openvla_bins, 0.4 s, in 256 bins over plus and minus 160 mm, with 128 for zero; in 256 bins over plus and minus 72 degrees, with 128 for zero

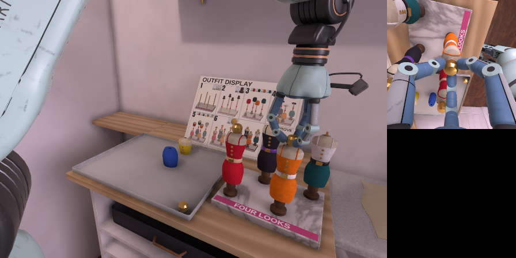R 209 19 457, -4 94 35, -78 19 -59, 20, tips 0 -19 145, 15 9 145, -15 9 145. Base. Camera 385, 3 -93 -36

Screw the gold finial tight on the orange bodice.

129 127 128 128 128 128 42 128 118 132 139 135 133 117 135 134 128 128 128
